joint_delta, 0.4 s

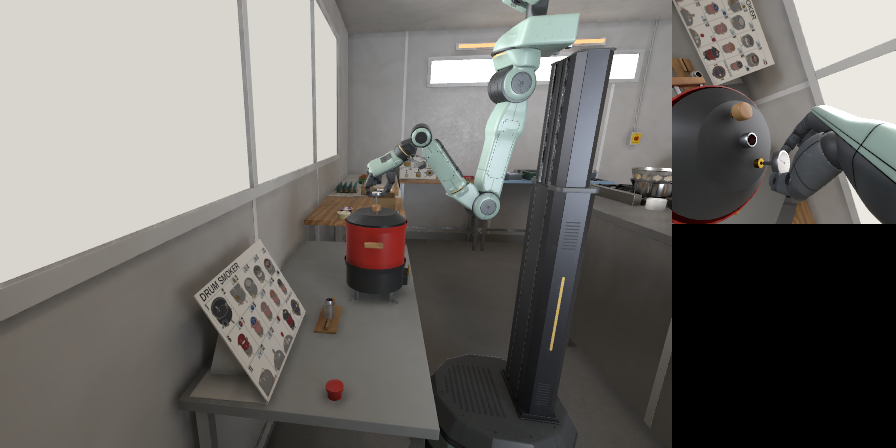R joints -15 3 140 -20 -99 -25, 516 32 387, 17 -44 -88, 94 33 2, 20, tips 20 29 148, 20 82 150, 8 54 76, -13 51 67. Torso joints 740. Base. Camera 408 1312 597, 20 -95 -25, -98 -20 0

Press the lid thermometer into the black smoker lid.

R500490493501517506485t502520495i503480494m500500500r500499501 B500500500
